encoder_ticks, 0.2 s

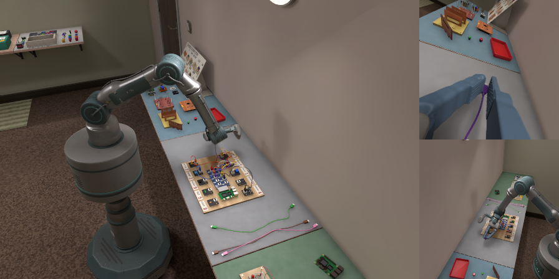R joints 48 56 99 67 65 15, 530 -250 84, 53 66 -53, 84 -52 18, 9. Torso joints 221. Base. Camera -439 -1294 1063, 54 60 -58, 73 -68 -3
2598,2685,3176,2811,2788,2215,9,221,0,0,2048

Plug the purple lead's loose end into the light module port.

2628,2593,3229,2745,2741,2334,7,221,0,0,2048
